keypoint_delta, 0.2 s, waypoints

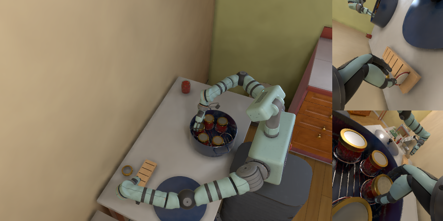R 146 1403 1069, -1 100 2, -54 1 -84, 58, tips 13 4 105, 18 75 105, 4 74 105. L -229 1416 684, -25 96 12, -46 0 -89, 21, tips 13 -23 105, 18 -56 105, 3 -56 105. Base. Camera 2345, -3 76 65, 100 4 0

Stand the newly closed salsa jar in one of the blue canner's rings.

R500499500493500489507500511t500503500i500498500m500499500 L500500500498500496502500504t500501500i500499500m500500500 B500500500
